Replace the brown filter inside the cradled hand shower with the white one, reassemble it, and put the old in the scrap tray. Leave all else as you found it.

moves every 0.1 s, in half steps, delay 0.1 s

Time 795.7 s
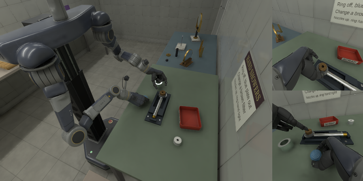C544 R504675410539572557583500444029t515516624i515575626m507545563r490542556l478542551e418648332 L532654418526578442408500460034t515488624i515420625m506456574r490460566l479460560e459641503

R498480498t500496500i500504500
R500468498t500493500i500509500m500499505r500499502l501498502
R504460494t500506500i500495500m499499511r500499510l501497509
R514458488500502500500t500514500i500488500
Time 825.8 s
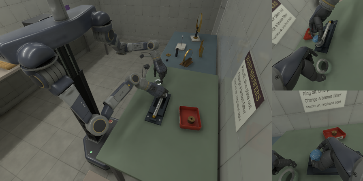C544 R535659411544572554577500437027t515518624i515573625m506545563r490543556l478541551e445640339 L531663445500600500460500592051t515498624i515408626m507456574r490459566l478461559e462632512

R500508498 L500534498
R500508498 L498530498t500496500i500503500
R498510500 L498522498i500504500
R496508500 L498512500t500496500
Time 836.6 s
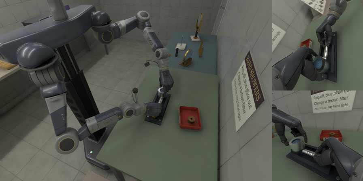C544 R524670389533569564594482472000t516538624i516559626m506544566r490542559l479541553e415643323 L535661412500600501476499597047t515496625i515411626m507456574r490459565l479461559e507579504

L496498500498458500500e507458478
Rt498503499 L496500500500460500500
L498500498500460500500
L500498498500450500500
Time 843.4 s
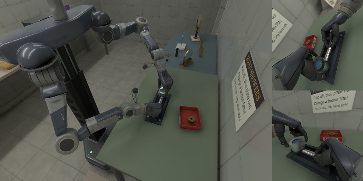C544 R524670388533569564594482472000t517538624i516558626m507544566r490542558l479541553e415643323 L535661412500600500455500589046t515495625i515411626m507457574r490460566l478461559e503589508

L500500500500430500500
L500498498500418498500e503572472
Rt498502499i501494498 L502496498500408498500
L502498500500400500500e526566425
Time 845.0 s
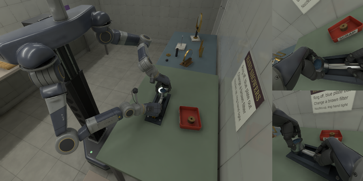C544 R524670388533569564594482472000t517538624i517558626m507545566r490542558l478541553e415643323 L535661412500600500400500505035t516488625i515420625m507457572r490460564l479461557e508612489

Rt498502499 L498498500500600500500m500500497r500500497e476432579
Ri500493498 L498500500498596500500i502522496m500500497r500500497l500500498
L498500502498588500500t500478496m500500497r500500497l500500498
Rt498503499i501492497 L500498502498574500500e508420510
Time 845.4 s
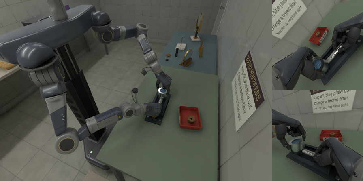C544 R524670389533569564594482472000t517538623i516558626m507545565r490542558l478541553e415643323 L534662412499600501429499571035t516488624i515420625m507456569r491460561l479461554e503598506

L500498500498562500500t500480497i502520497m500500497r500499497l500499498
L502498500498558500500t499481497i501519497m500500497
L502498500500558500500t499481498i501518498m500500497e502516496
Rm500499501r500499501l501500501 L502498500500562498500t499482498i501517498m500499498r499499499l500499499
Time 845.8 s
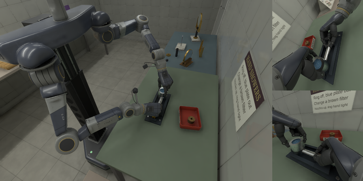C544 R524670388533569564594482472000t517538623i516559625m507545565r490542558l478541553e415643323 L535661412500600501469499595035t516488624i515420625m507456565r491459557l479460552e505585507

L500498500498564500500
Rm500499502r500499502l501500502 L500498498498572500500t499483498m500499499r499499499l500499499
L500498498500588500500r500499499
L500498498500600500500e542518427
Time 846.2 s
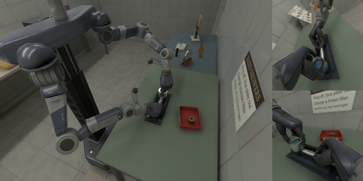C544 R524670389533569564594482472000t517538623i516559625m507544567r490541560l479540554e415643323 L535661412500600501520499598036t516488624i515420626m507455563r490458557l478459551e505595504

L498498498498604500500
L498498498498606500500e548492403
L498498496500606500500
L498498496500606500500e535482393
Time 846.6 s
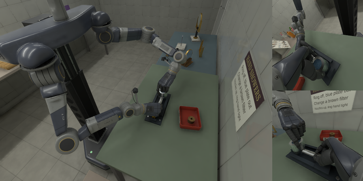C544 R524670388533570564594482472000t517538623i516558625m507544568r490541560l479540555e415643323 L535662413501600500583500556036t517488624i515420626m507455563r490458556l478458551e514597488

L498498496500606500500
Rm500500501 L496498496502598500500e518482406
L496498496502580500500t497482498r500499499
L496498496500556502500t498490499i501509499r500499500
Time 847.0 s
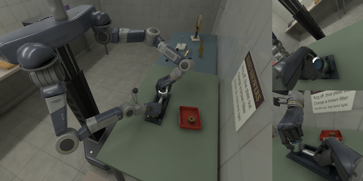C544 R524670388533569564594482472000t517538623i517558625m507543568r490541560l479540555e415643323 L535662413501600500599499485036t517489624i515420626m507455563r490458556l478458551e520593467

L496498496500530502500t500499500i500501500r500501500
L496498496500498500500t500501500i500499500r500501500e502494492
L496498498500466500500t499502500i499497500
L496498498498438500500t499503500i500497500
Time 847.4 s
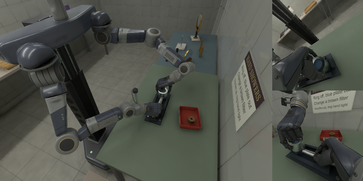C544 R524670388533569564594482472000t517538623i517558625m507544568r490541560l479540555e415643323 L535662412500600500596500474039t518491625i515418626m507455563r490458556l478458551e521592462

L498500500500414500500t499506500i500493500m500501502r500500502l500501501e490520566
L498500502500402500500t499505500m500501506r500499504l500501504
L498498500500398500500t498502500i500496500m500502507r500501504l500501503e472516597
L498498500498396500500m500501507l501501505
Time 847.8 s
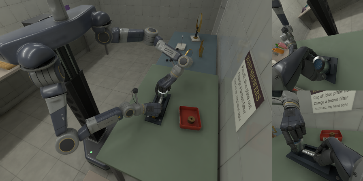C544 R524670388533569564594482472000t517538623i517558625m507544568r490541560l479540555e415643323 L535662412500600500593500538047t516496625i515411626m507456567r490458559l478460553e518596476

L498500500500396500500m500500505r500503504l500500503e458508597
L500498500500396500500m500499504l500500503
L500498500500396500500r500501503e456490579
L498498500498404500500r500500502l500500502
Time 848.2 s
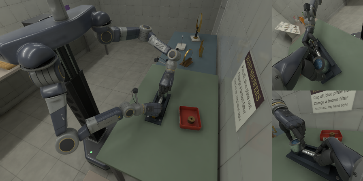C544 R524670388533569564594482472000t517538623i517558625m507544568r490541560l479540555e415643323 L535662412500600501538499592047t515496625i515411626m507457573r490461563l478460557e510598497

L498498500498420498500r500499503l501501502e483450538
L498500498500432500500
L500500500500438500500
L498498500500442500500
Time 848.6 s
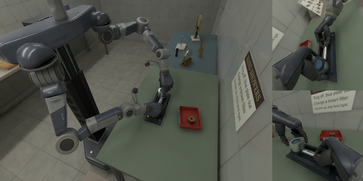C544 R524670388533569564594482472000t517538623i517558625m507544568r490541560l479540555e415643323 L535662412500600501480499598047t515495625i515411626m507456574r490460566l479461560e505588506

L496498498500446500500e498496502
L498500498498446500500
L500500500500442500500
L500498500500430500500
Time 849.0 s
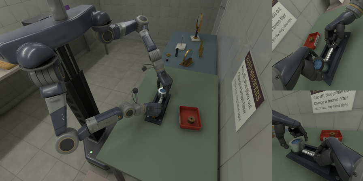C544 R524670388533569564594482472000t517538623i517558625m507544568r490541560l479540555e415643323 L535662412500600500443500582047t515495625i515411626m507456574r490460566l479461560e504586507

L502498500500416498500e505576472
L502498500500406498500
L502498500500400500500e528564423
L500498500502396500500
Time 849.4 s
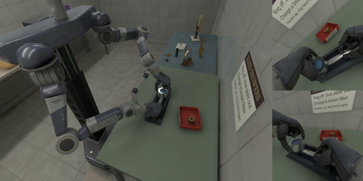C544 R524670388533569564594482472000t517538623i517558625m507544568r490541560l479540555e415643323 L535661412500600499405500531047t515495625i515411626m507456574r490460566l479461560e505602502

L498500500502396500500t500498500i500501500e529552395
L496502500502410500500t500490500i500509500
L496500502502428500500t500497500i500503500r500500499
L496500502502456500500t500501500i500499500r500499500
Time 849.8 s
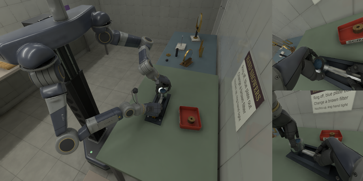C544 R524670388533569564594482472000t517538623i517558625m507544568r490541560l479540555e415643323 L535661412500600499408500462039t515490625i515416626m507456574r490460566l479461560e510613482

Lt500502500i500504500
Lt500502500i500503500
hold
Lt500497500i500502500
Lt500488499i501511499m500500498r500500498l500500498
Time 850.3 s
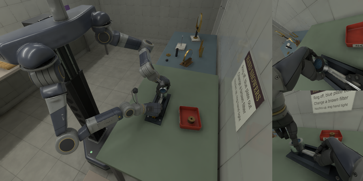C544 R524670388533569564594482472000t517538623i517558625m507544568r490541560l479540555e415643323 L535661412500600500413500450041t515493625i515417626m507456574r490459566l479461560e511616476

Lt501480498i502519497m500500497r500500497l500500497
Lt501480498i502521497m500500497l501500497
L500498500500520500500t501478497i502523496m500500497r500500497l501499497e502486518
L500498500500548500500m500500497r499500497
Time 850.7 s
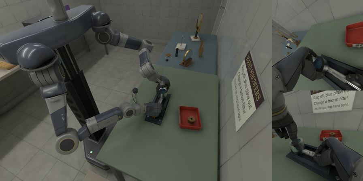C544 R524670388533569564594482472000t517538623i517558625m507544568r490541560l479540555e415643323 L535662412500600500412500452035t515488624i515420625m507456571r491459563l479461557e511616476

L500498500500574500500t502478497m500500497l500500498e492466572
L498498500500592500500m500500497r500500497l500500498
L498500500500600500500e474446597
L498500498498602500500i503521496m500500497r500499497l500499498
